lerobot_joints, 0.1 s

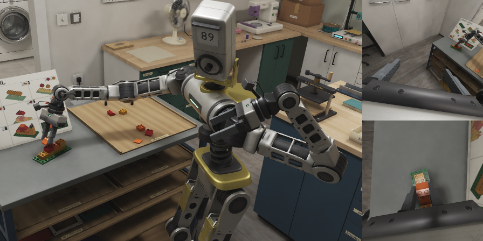R joints 58 37 -39 56 -116 76 -29, 626 -340 81, 35 23 -91, 55 -84 0, 31. L joints 101 132 -35 132 -40 79 -10, 202 344 453, 80 -30 -52, -42 -90 -13, 110. Torso joints 464. Base. Camera 663 1190 985, -34 -81 -47, -93 35 7
{"right_j1.pos": 58.0, "right_j2.pos": 37.3, "right_j3.pos": -39.0, "right_j4.pos": 55.9, "right_j5.pos": -115.8, "right_j6.pos": 76.5, "right_j7.pos": -29.3, "right_grip.pos": 28, "left_j1.pos": 100.8, "left_j2.pos": 132.2, "left_j3.pos": -34.9, "left_j4.pos": 131.8, "left_j5.pos": -39.7, "left_j6.pos": 79.4, "left_j7.pos": -10.3, "left_grip.pos": 100, "t1.pos": 463.9, "forward.pos": 0.0, "left.pos": 0.0, "turn_left.pos": 0.0}

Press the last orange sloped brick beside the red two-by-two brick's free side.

{"right_j1.pos": 61.4, "right_j2.pos": 32.0, "right_j3.pos": -40.7, "right_j4.pos": 47.7, "right_j5.pos": -116.4, "right_j6.pos": 74.8, "right_j7.pos": -33.4, "right_grip.pos": 0, "left_j1.pos": 100.8, "left_j2.pos": 132.2, "left_j3.pos": -34.8, "left_j4.pos": 131.8, "left_j5.pos": -39.6, "left_j6.pos": 79.4, "left_j7.pos": -10.2, "left_grip.pos": 100, "t1.pos": 463.9, "forward.pos": 0.0, "left.pos": 0.0, "turn_left.pos": 0.0}
